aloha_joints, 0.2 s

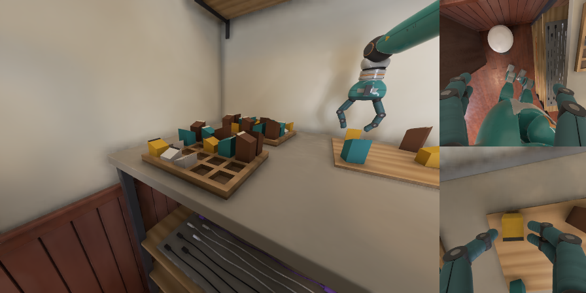R joints 90 96 -91 48 -63 78 -54, 438 -705 868, 0 0 -100, -92 -40 0, 47, tips 0 -33 146, 12 31 146, -12 31 147. L joints 128 79 -60 135 -52 98 19, 299 165 1066, 1 0 -100, 32 -95 0, 126, tips 0 75 145, 12 -74 147, -12 -74 147. Torso joints 407. Base. Head -26 20. Camera 183 -41 976, 85 -41 -34, -44 -90 0
[2.225, 1.373, -1.041, 2.356, -0.914, 1.705, 0.333, 1.00, 0.000, 0.075, 0.145, 0.012, -0.074, 0.147, -0.012, -0.074, 0.147, 1.575, 1.675, -1.590, 0.833, -1.094, 1.359, -0.940, 0.37, 0.000, -0.033, 0.146, 0.012, 0.031, 0.146, -0.012, 0.031, 0.147, 0.407, 0.000, 0.000, 0.000, -0.451, 0.348]

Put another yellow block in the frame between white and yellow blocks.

[2.225, 1.374, -1.041, 2.356, -0.914, 1.705, 0.332, 1.00, 0.000, 0.075, 0.145, 0.012, -0.074, 0.147, -0.012, -0.074, 0.147, 1.535, 1.657, -1.591, 0.823, -1.068, 1.323, -0.949, 0.37, 0.000, -0.033, 0.146, 0.012, 0.032, 0.146, -0.012, 0.031, 0.147, 0.407, 0.000, 0.000, 0.000, -0.451, 0.348]
